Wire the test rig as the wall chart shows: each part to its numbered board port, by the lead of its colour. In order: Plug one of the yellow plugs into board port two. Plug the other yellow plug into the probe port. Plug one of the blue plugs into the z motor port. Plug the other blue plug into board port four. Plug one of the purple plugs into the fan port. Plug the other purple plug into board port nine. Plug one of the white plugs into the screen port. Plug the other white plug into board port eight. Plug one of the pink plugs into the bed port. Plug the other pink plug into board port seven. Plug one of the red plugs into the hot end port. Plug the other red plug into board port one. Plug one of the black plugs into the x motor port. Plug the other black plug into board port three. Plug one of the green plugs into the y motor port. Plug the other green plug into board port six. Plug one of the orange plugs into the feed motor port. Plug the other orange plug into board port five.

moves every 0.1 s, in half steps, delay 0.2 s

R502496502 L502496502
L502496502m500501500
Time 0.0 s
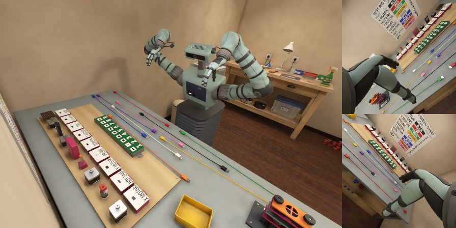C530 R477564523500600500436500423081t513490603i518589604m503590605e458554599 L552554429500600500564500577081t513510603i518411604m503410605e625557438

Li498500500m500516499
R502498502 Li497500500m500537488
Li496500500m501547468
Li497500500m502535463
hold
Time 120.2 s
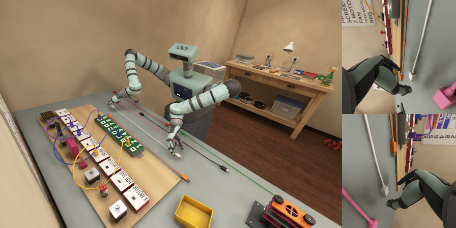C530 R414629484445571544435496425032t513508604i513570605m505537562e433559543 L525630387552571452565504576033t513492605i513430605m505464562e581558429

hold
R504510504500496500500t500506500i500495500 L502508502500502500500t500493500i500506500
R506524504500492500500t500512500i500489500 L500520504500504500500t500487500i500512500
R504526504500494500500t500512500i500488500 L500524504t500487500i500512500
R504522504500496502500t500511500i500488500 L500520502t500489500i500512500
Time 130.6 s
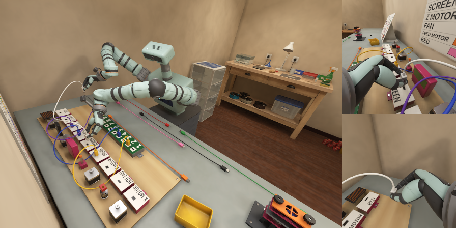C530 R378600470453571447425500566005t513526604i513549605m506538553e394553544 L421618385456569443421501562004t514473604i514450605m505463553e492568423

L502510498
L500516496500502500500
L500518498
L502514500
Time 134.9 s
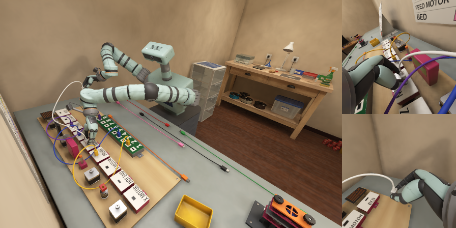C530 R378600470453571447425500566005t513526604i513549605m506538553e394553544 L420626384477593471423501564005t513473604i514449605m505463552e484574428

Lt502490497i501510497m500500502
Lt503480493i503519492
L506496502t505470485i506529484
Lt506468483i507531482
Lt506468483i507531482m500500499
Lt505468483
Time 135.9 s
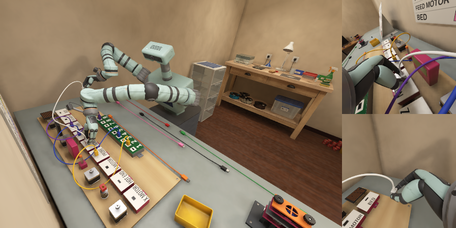C530 R378600470453571447425500566005t513526604i513549605m506538553e394553544 L420626384477593470423501564003t514472604i513450605m505463553e484575428

L502524498t503474488
Lt503475489i505525488
Lt500476489
L502510498t501474489i505526487
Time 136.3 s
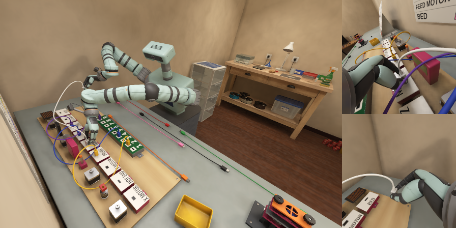C530 R378600470453571447425500566005t513526604i513549605m506538553e393553544 L420627385476592470423501564003t515471604i514450605m505463553e484576428

L504502498t501474488i505527486
L504502498t502472487i506528485
L504502500
hold
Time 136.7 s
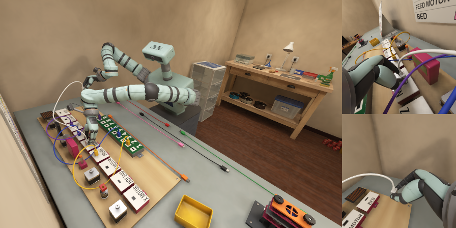C530 R378600470453571447425500566005t513526604i513549605m506538553e393553544 L420627385477593470423501564003t514472604i513450605m505463553e484575428

hold
Lt502478491i504522490
Lt500492498i501508498
Lt500501500i500499500
Lt500501500
Lt500501500i500498500
Lt500502500i500498500
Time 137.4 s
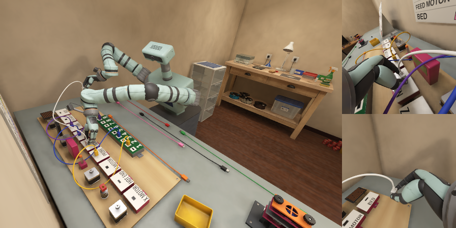C530 R378600470453571447425500566005t513526604i513549605m506538553e394553544 L420627385477593470423501564006t514474604i513448606m505463553e484575428

Lt500505500i500495500m500500501
Lt499509500i499493500m500501504
Lt499506500m500500505
Li500497500m500500505
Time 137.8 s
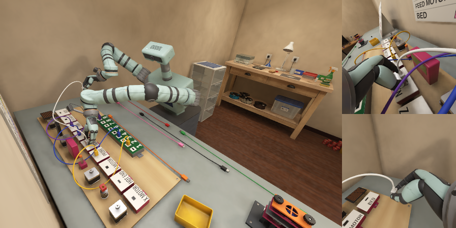C530 R378600470453571447425500566005t513526604i513549605m506538553e394553544 L420627385477593470423501564011t514477604i513445606m505463554e484575428

Lm500500505
Lm500500504
hold
L506496502
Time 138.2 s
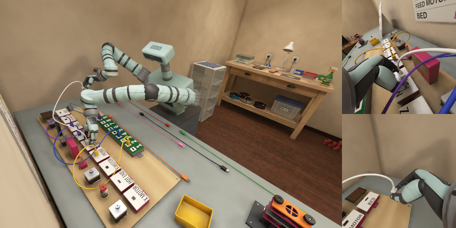C530 R378600470453571447425500566005t513526604i513549605m506538553e394553544 L420627385477593470423501564018t513482604i513440606m505463560e484575428

L508490505m500500501
R506496498 L517478515
R515498493 L526466526
R536502474 L539458523500504496500
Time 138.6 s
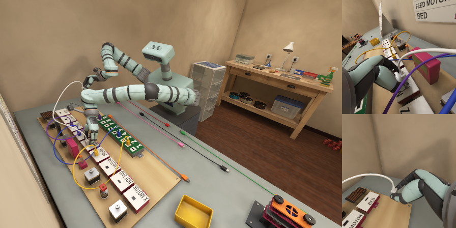C530 R378600470453571447425500566005t513526604i513549605m506538553e394553544 L421626385477593470423501564018t513482604i513440606m506463562e486572427

R559508456 L551456515501512490500
R578512441e528482406 L568458497499524480500
R587514434502500498500e541482395 L584460478500534472500
R591514432 L592460470500538468500
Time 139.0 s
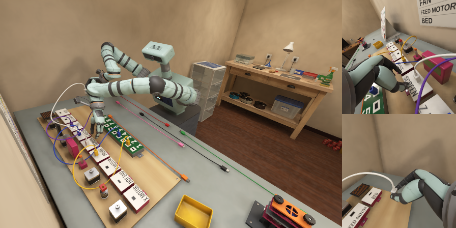C530 R387602463453571447425500566005t513526604i513549605m506538553e398550530 L429618390479594471428505569018t513482604i513440606m506463562e496560423

R591516432 L592462468498540466500e580458471
R591516432 L592462468498540466500e584464476
R587514432e568506410 L592462468498540466500e587466482
R574520439500500498500 L592462470498542464500e592476480
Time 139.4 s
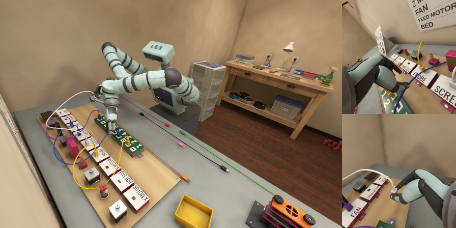C530 R407606447453571448426499567005t513526604i513549605m506538553e410549507 L450610383495597475455520587018t513482604i513440606m506463562e516548418

R558524448 L590460470498542464500e596490478
R527534462 L590462470498540466500e602506475
R498540474 L588464472498540466500e606520473
R489528487 L582464473496538468500e600528477
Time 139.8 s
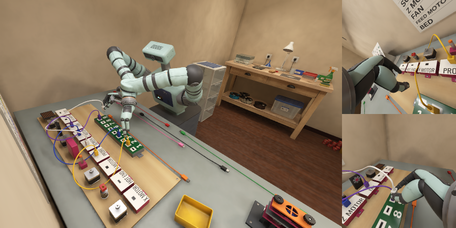C530 R422612434453572449426499567005t513526604i513549605m506538553e422553493 L471602377512596473492528596018t513482604i513440606m506463562e539545413

R492516495 L572468479496532472500e585532484
L549478487499522482500e555526492
R498500504 L524488494501510490500e522516493
Le502506496
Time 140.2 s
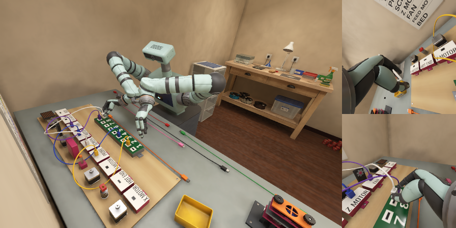C530 R421618431453572449426500567005t513526604i513549605m506538553e421557491 L488595371524591466523528593018t513482604i513440606m506463562e560551411

L500496504498500498500
hold
hold
hold
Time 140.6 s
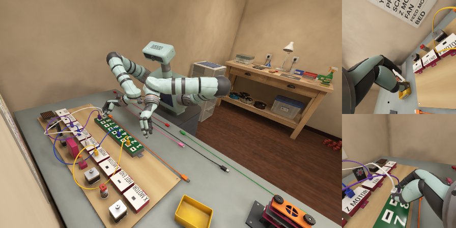C530 R420618431453572448426500567005t513526604i513549605m506538553e421557491 L490594370526590465527528592018t513482604i513440606m506463562e561551410

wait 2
R498498504
R496498506 L498496504
hold
Rt503516495 L498496504
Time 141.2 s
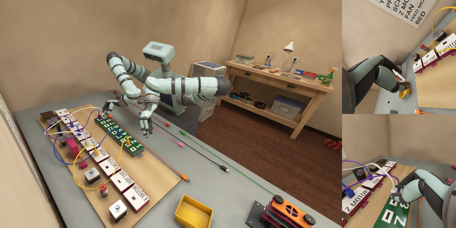C530 R420618431453572448426500567005t513526604i513549605m506538553e420557491 L490594370526590466527528592018t513482604i513440606m506463562e560551410

hold
hold
hold
hold
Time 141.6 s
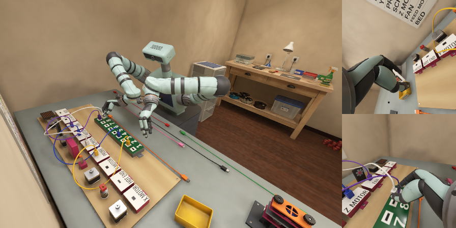C530 R420618432453572448426500567005t514526604i513549605m506538553e420557491 L490594370526590466527528592018t513482604i513440606m506463562e560551410

R500502502500498500500
R498508502498496502500
R496514502498496504500
R498518502e505510490
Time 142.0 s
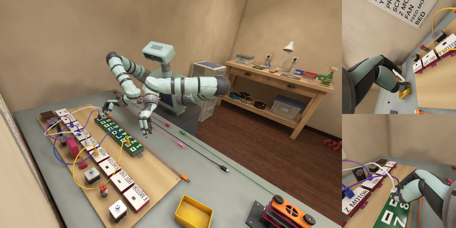C530 R420619431454572448425500566005t514526604i513549605m506538553e420558491 L490594370526590466527528592018t513482604i513440606m506463562e560551410

R500516502498500502500e511506489
R500510502e507508490
R500508502500500500500t500516495i502486495e502506494
R500508502e501512492
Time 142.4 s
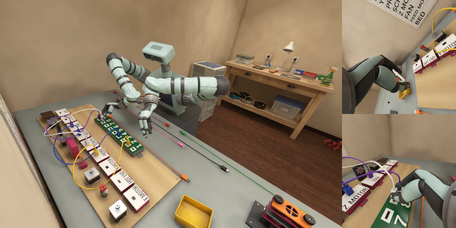C530 R419623431453570446424499565005t514526604i513549605m506538553e421558490 L490594370526590466527528592018t513482604i513440606m506463562e560551410

R500506502500502500500
R498506502
hold
L500498502
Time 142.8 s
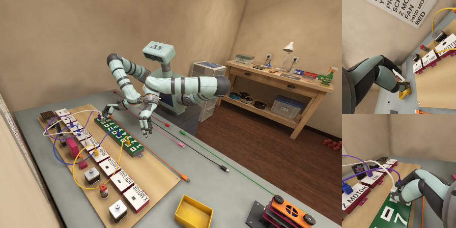C530 R420624431452570447425499566004t515527604i513550606m506538553e421559489 L490594370526590465527528592018t513482604i513440606m506463562e560551410

Rt498513495
hold
R498502500502502498500t498516494i503482493
R498498500511502489500t500526488i506473486
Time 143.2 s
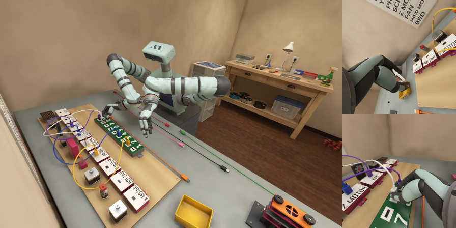C530 R419624431452570447425499566004t515527604i513550606m506538553e421559489 L490594370526590465527528592018t513482604i513440606m506463562e560551410

R498496500521500479500t501531484i507468481
R498496500526500476500i507467481
R498498500528500476500
R498498500528500474500
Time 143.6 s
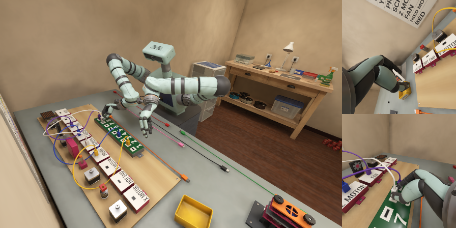C530 R419624431459580455425499566003t515528604i513550606m506538553e420559490 L490594370526590466527528592018t513482604i513440606m506463562e560551410

R498500500524500476500
R500504502515500485500
R502506502
R502506504
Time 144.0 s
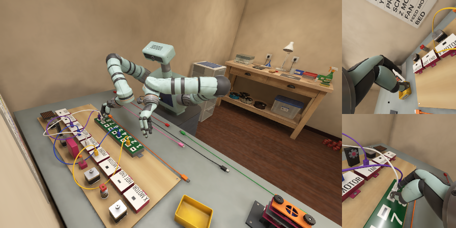C530 R419624431473592471425499567003t516529604i513550606m506538553e420559490 L490594370526590465527528592018t513482604i513440606m506463562e560551410

hold
Rt499530485i507467480
hold
hold
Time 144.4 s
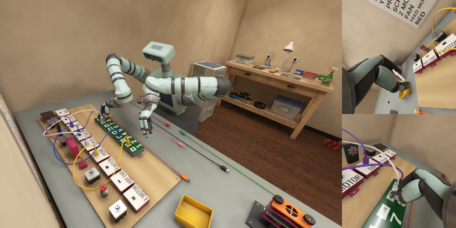C530 R419624431474592472425499567003t516529604i513550606m506538553e420559490 L490594370526590466527528592018t513482604i513440606m506463562e560551410

R500514502
R500522502
R500524502
R500522500
R498518500
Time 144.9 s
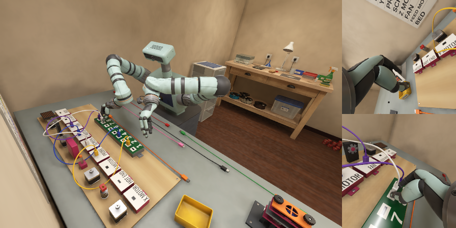C530 R419627431474593472425499567003t515528604i513550606m506538553e420561489 L490594370526590465527528592018t513482604i513440606m506463562e560551410

Rt499530485
R498506502t502530484
R498498502
hold
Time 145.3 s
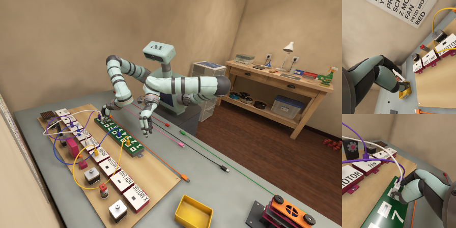C530 R419628431474592472425499567003t515529604i513550606m506538553e420561489 L490594371526590465527528592018t513482604i513440606m506463562e560551410

hold
R500500504
hold
hold
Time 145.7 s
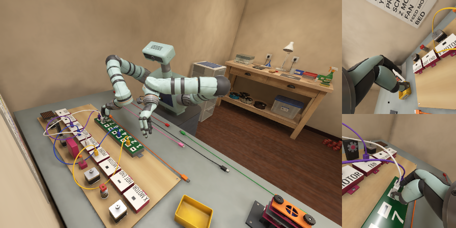C530 R419627431474593473425499567003t515528604i513550606m506538553e420561489 L490594370526590465527528592018t513482604i513440606m506463562e560551410

R500498502t501524490i505474487
R500496502t500508498i501491497
Rt500499500i500501500
Rt500499500
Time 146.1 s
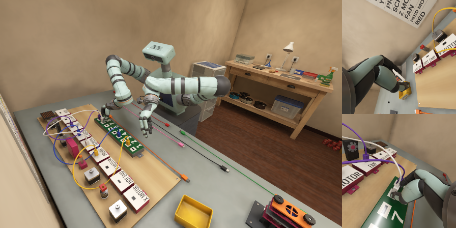C530 R419627431474593473425499567004t515528604i513550606m506538553e420561489 L490594370526590465527528592018t513482604i513440606m506463562e560551410

Rt500499500i500501500
R500496502t500498500i500502500
R498484500502500496500t500495499i500506499m500500501
R498470498504498494500t499495500m500501503
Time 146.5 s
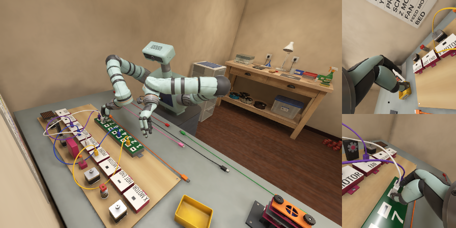C530 R419627431475593473425499567007t515525604i513552606m506538553e420561489 L490594370526590465527528592018t513482604i513440606m506463562e560551410

R498464496504498494500t499498500i500503499m500500504
R498466496505498492500t499500501m500500505
R498478500i500499500m499499504
R500492502t499501500
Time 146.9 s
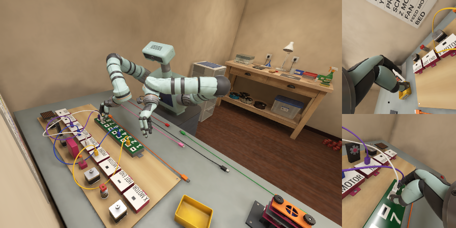C530 R419621429479595476425500566014t514521604i513557605m506538556e421557490 L490594370526590465527528592018t513482604i513440606m506463562e560551410

Rm500500502
Rm500500502
Rt500502500i500498500m500499503
R496496504t500504500i500496500
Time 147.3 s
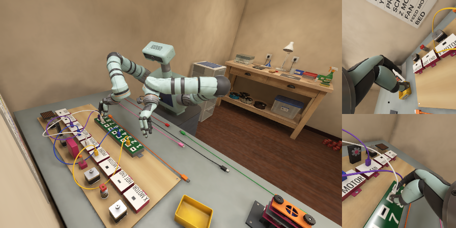C530 R419620429480595476424501565012t513522604i513557605m505537560e422557490 L490594370526590466527528592018t513482604i513440606m506463562e560551410

R494496504i500496500
R492498503t500504500i500496500
R494498504t499504500i500495500
R502496504i500495500
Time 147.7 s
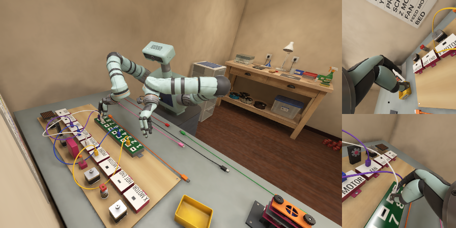C530 R418620429480595476424501565006t513526604i513553605m505536562e421557491 L490594370526590465527528592018t513482604i513440606m506463562e560551410

R510498503t500505498i501494498m500500499
R508500503t502515495i503485494m500500498
R502504504t503522491i504479490m500500497
R500512504t503523490i504478489m500500497
